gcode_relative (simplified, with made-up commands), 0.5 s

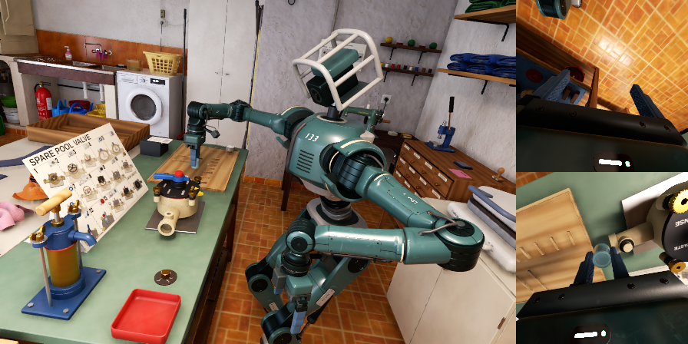R 444 -270 964, 0 0 -100, 40 92 0, 29. L 281 403 853, 0 0 -100, 0 100 0, 110. Base. Camera 571 916 1437, -29 -88 -38, -96 27 12

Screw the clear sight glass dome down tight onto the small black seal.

T1 G91 G1 X33.6 Y37.1 Z-0.4 A-0.3 B0.2 C36.1 S17.0
